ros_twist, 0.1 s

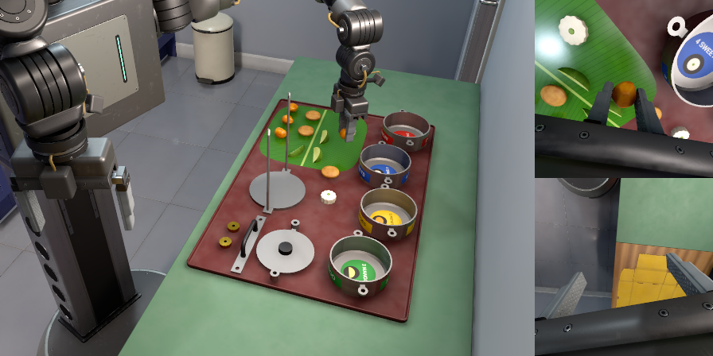R 440 -240 362, 0 0 -100, 76 65 0, 110. L 405 523 72, 0 -1 -100, 83 -56 0, 30. Base. Camera 950 -485 867, -48 60 -64, 78 63 1

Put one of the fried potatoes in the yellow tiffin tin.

right_twist: {linear: {x: 0.000, y: 0.000, z: 0.000}, angular: {x: 0.00, y: 0.00, z: 0.00}}
right_gripper: {position: 0.110}
left_twist: {linear: {x: 0.192, y: -0.118, z: 0.098}, angular: {x: -0.01, y: -0.03, z: 0.31}}
left_gripper: {position: 0.029}
cmd_vel: {linear: {x: 0.000, y: 0.000}, angular: {z: 0.00}}
